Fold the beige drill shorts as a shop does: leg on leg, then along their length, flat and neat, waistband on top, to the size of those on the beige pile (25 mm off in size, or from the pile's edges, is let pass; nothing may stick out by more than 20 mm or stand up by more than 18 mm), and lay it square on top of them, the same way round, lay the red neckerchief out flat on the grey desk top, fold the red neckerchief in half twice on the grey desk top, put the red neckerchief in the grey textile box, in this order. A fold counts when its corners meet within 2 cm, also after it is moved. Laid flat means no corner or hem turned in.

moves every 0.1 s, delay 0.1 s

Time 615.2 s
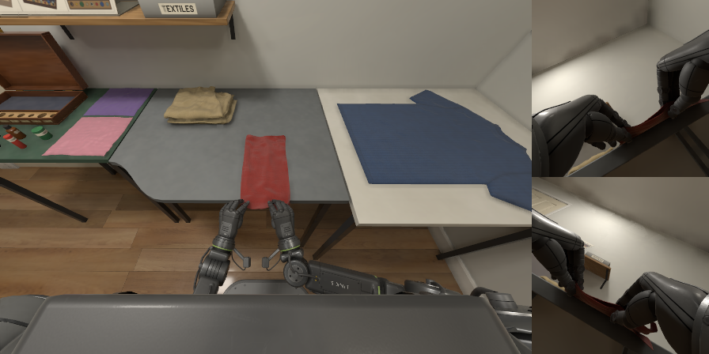C554 R506631314466534588500407537000t510530605i515543605m502540607r489539603l477540592e592619246 L486631314535535587499593463000t514467606i521457606m501459607r489461602l476460591e451620199 E500554

hold
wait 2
Rt504520492i502489496m502494496r500501500l499501500
Rt503511496i502496498m502501498r500506500l499505500
Rt502501498i502506500m501509499r500509500l499511500
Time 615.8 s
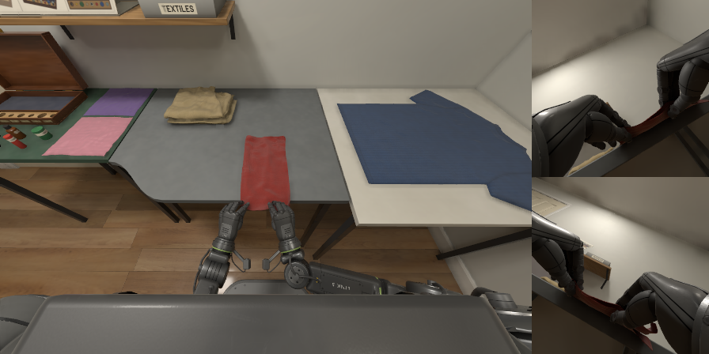C554 R506632313466535587501407537000t511530605i517542606m502540606r489539603l477540592e592619246 L486631314535535587499593463000t514467606i521457606m501459607r489461602l476460591e451620199 E500554

Rt501497499i500506499m501509499r500509500l500512500
Rt501495500i501510499m501510500r500507499
Rm501505500r500505500
Rt500498500i500504500m500502500l501502500
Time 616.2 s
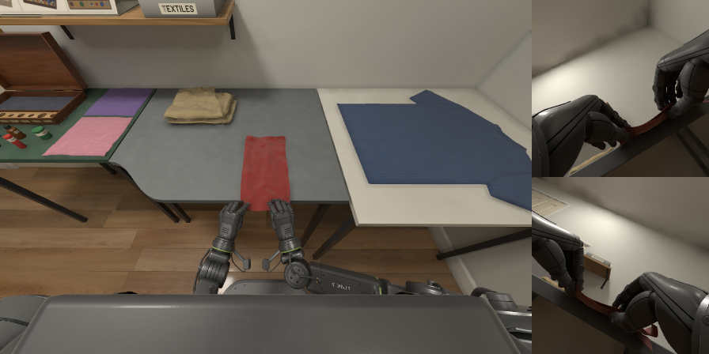C554 R506632313466535587501407537008t512528604i517548605m503550605r489549602l476552592e592619246 L486631314535535587499593463000t514467606i521457606m501459607r489461602l476460591e451620199 E500554

Ri500500501r500502500
hold
hold
R502499501
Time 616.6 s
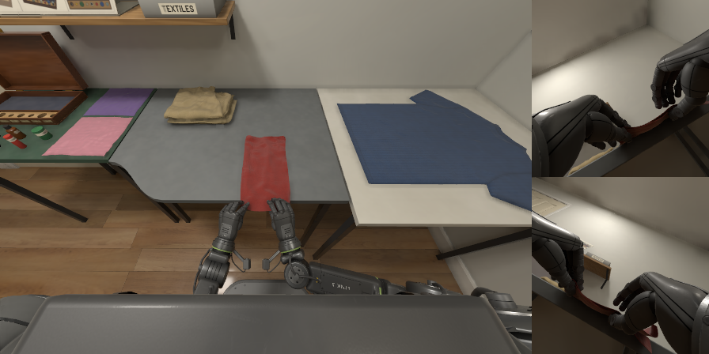C554 R506632313466535587501407537012t512527604i518552606m503552605r489552602l477554592e592619246 L486631314535535587499593463000t514467606i521457606m501459607r489461602l476460591e451620199 E500554

R504499503501500499500
R507499505
R508500505
R510500505
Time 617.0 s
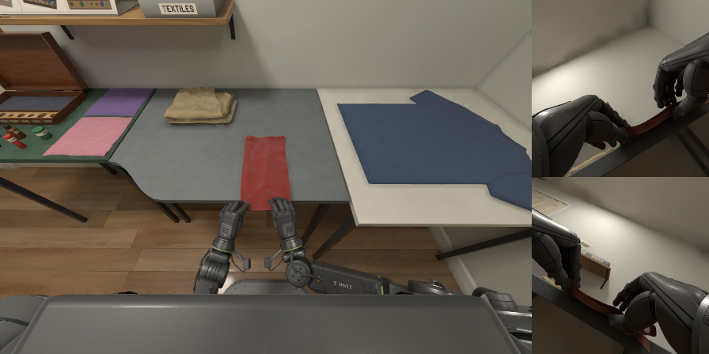C554 R508631314466534588500407536012t512527604i518552606m503552605r489552602l477554592e593619247 L486631314535535587499593463000t514467606i521457606m501459607r489461602l476460591e451620199 E500554

R510500504
R511499503
R511499502
R512499501
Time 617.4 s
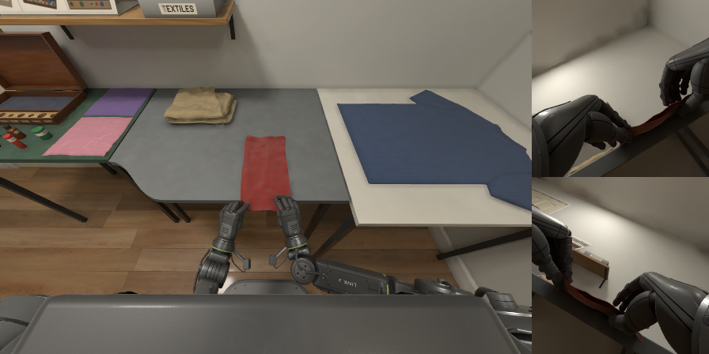C554 R512631316466534588500407536012t512527604i518552606m503552605r489552602l477554592e596617247 L486631314535535587499593463000t514467606i521457606m501459607r489461602l476460591e451620199 E500554

R512500500
R512500500
R511500499
R510499499
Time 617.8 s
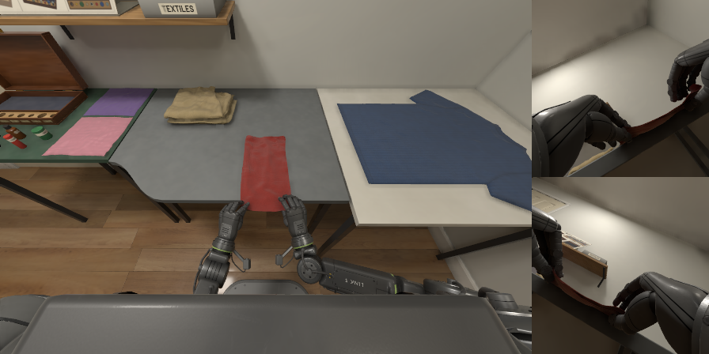C554 R516631316466534588500407536012t512527604i518552606m503552605r489552602l477554592e599615247 L486631314535535587499593463000t514467606i521457606m501459607r489461602l476460591e451620199 E500554

R509500498
hold
R503500499
hold
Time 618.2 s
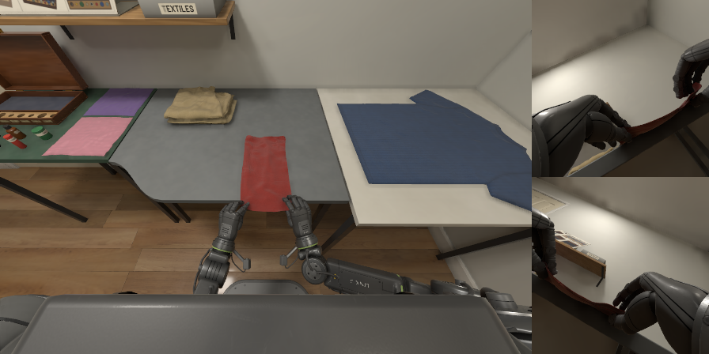C554 R519631316466534588500407536012t512527604i518552606m503552605r489552602l477554592e601613246 L486631314535535587499593463000t514467606i521457606m501459607r489461602l476460591e451620199 E500554

hold
hold
R493499499
R488499499
R483499499500501500500
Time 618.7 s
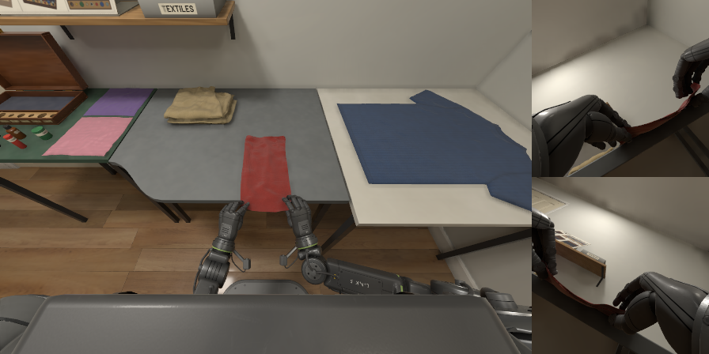C554 R517631316466534588500407536012t512527604i518552606m503552605r489552602l477554592e600614246 L486631314535535587499593463000t514467606i521457606m501459607r489461602l476460591e451620199 E500554

R482499499
R484499498
R486500497
R489500494
